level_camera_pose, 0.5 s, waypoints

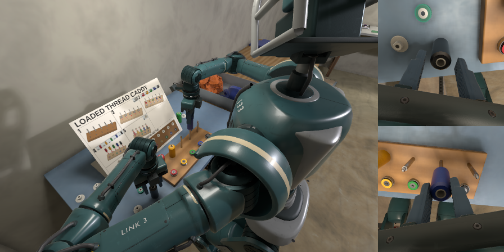R 8 503 607, -1 100 -1, 31 1 95, 27. L -127 587 325, 0 100 0, 84 0 54, 43. Base. Camera 656, 0 67 74, 100 0 0
R502626402499600499531501595027 L468647331500600500584500554043 B500500500

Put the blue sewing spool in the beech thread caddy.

R502629402499600499531501595019 L468649331500600500584500554037
